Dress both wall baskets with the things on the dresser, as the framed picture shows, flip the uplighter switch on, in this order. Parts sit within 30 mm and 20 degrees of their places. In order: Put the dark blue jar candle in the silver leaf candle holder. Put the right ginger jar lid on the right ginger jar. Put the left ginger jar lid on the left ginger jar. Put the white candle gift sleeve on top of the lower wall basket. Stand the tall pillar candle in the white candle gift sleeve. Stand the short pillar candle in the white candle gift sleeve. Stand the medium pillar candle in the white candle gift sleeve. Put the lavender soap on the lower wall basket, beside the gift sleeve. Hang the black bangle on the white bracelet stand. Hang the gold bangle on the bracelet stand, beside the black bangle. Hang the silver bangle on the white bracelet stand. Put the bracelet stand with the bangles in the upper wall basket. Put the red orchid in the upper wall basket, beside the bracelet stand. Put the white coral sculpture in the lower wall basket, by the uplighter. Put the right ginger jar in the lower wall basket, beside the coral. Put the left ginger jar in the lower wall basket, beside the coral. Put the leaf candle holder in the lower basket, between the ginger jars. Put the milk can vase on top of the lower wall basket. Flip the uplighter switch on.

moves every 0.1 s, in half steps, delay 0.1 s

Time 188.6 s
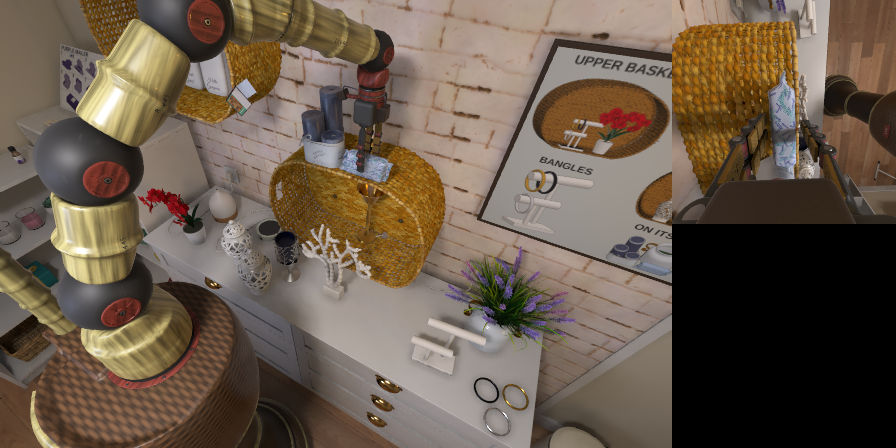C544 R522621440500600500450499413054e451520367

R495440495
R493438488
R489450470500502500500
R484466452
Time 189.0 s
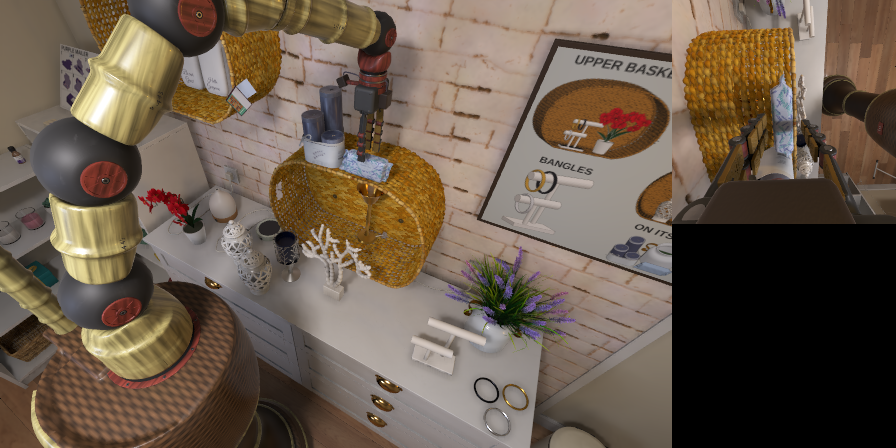C544 R522611439500600500450500413054e449517365

R478482428500504500500
R474492412500504500500
R475510408500504500500
R481528416500504500500
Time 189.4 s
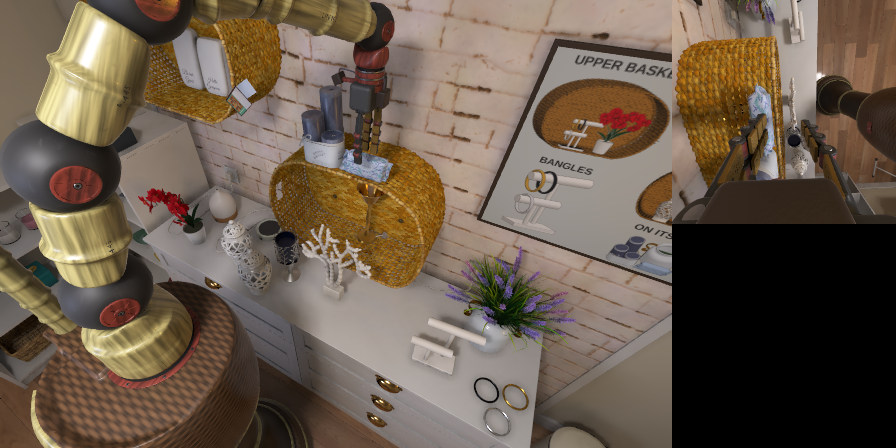C544 R519607426500600500448500414054e443511355

R492554431
R500576446498498501500
R506592456
R507596460498498499500
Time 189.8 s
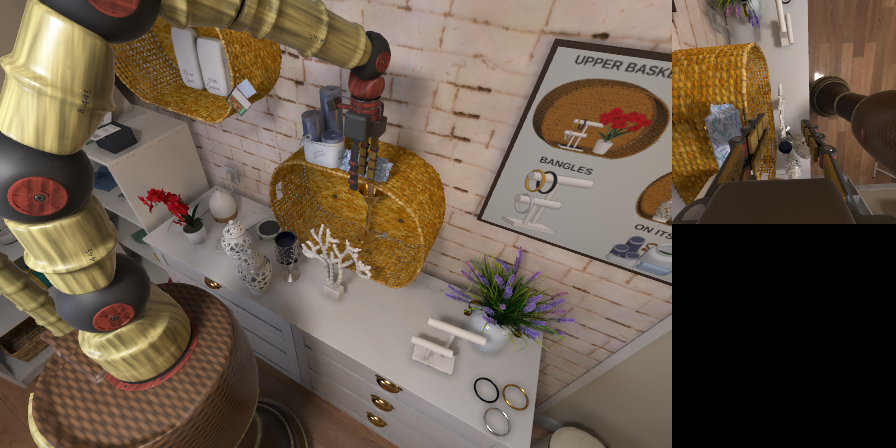C544 R517617411500600501447501415054e440509349

R505596458498498499500
R506594456501498498500
R504596455501498498500
R505594458501498498500
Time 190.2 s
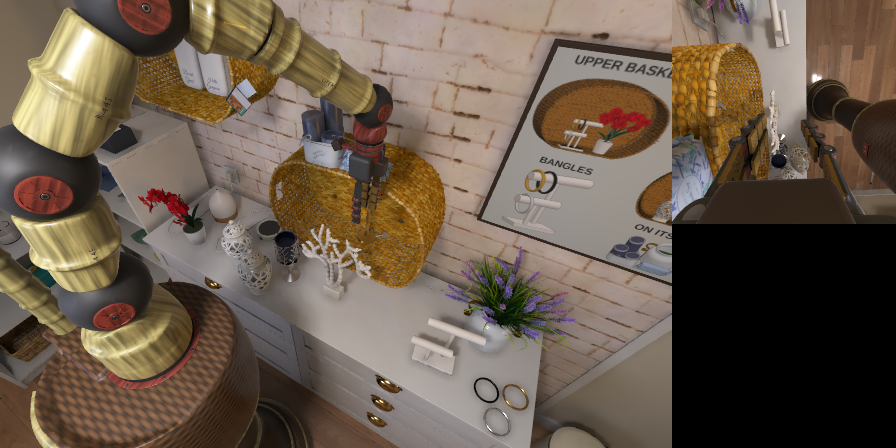C544 R519639403499600500449499414054e446513350

R506588464
R504578468500498500500
R502558476
R501538482
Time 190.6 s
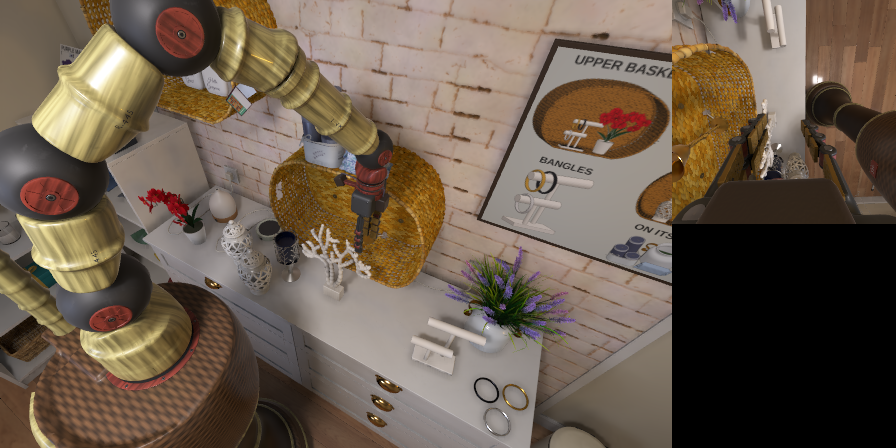C544 R520658395499600500450500414054e453519352

R498516491
R495502497
hold
hold
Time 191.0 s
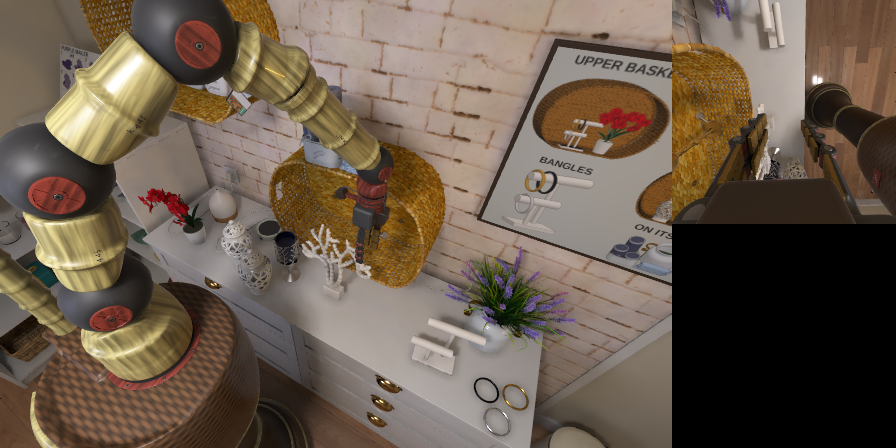C544 R521663393499600500450500413054e456521352

hold
hold
R498496499
R498496499
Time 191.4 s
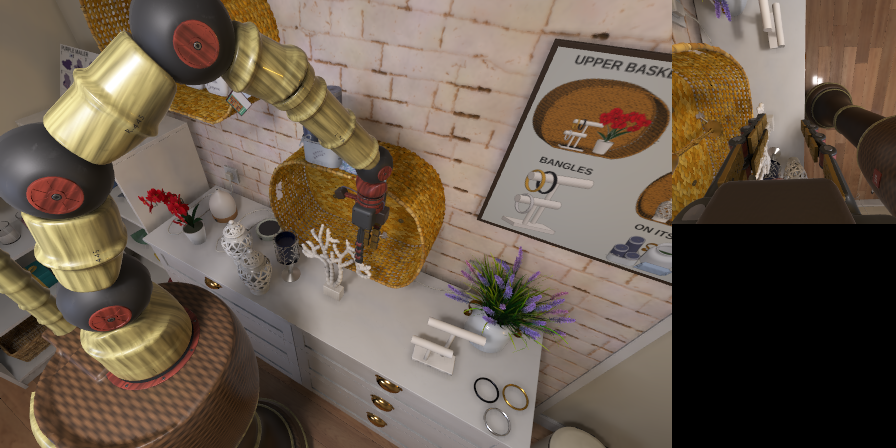C544 R521663393500600500450500413054e456521352

hold
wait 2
B500495500
B500488500
B499478500
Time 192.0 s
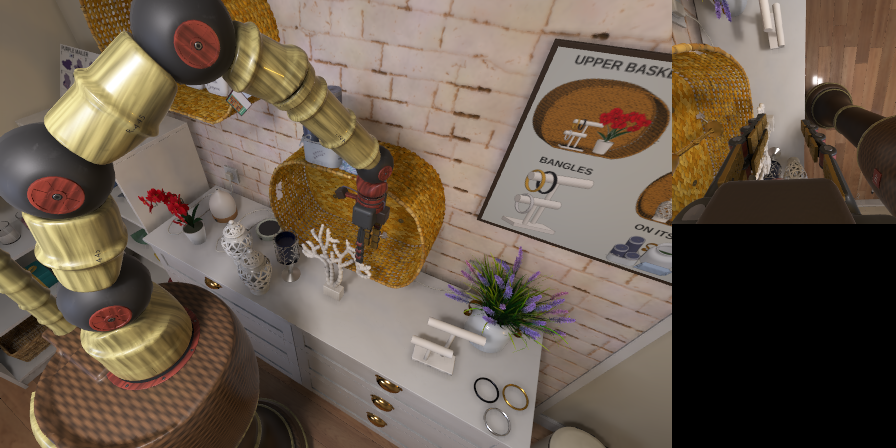C544 R521663393500600500450500413054e456521352

B499469500
B499461500
B499455500
B499449500
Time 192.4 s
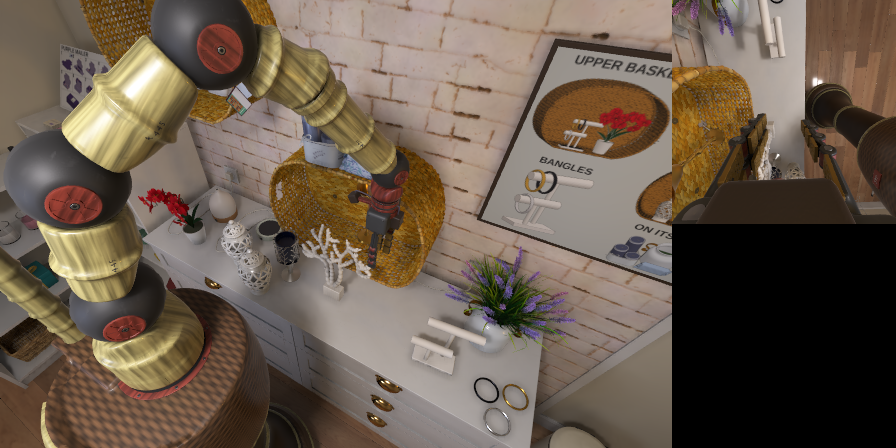C544 R531663387500600500450500413054e467521346

B499445500
B498442500
B498441500
B499442500
